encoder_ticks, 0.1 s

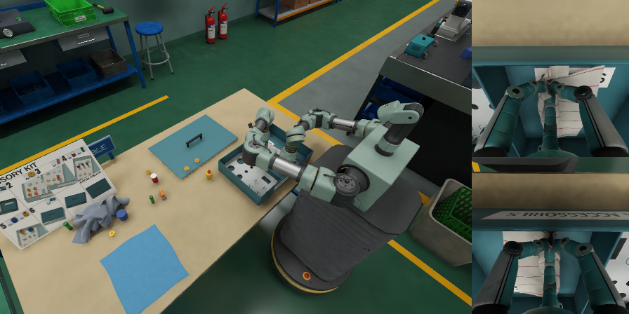R joints 71 1 -79 109 -155 134 174, 353 77 40, 0 0 -100, 49 87 0, 1, tips 0 -10 143, 6 5 143, -8 3 144. L joints 87 20 -94 85 -123 102 -26, 537 77 39, -1 0 -100, 50 -87 -1, 1, tips 0 7 145, 8 -8 144, -6 -4 146. Torso joints 301. Base. Camera -1 855 1062, 43 -47 -77, -69 -72 5
2853,2056,1146,3290,281,3572,4029,1,0,-10,143,6,5,143,-8,3,144,3041,2278,973,3019,645,3209,1747,1,0,7,145,8,-8,144,-6,-4,146,301,0,0,2048

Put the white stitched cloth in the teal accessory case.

2845,2047,1140,3276,273,3564,4030,23,0,12,129,-20,-12,119,21,-12,119,3034,2288,970,3022,641,3202,1744,33,0,-19,126,-21,12,118,27,15,114,301,0,0,2048
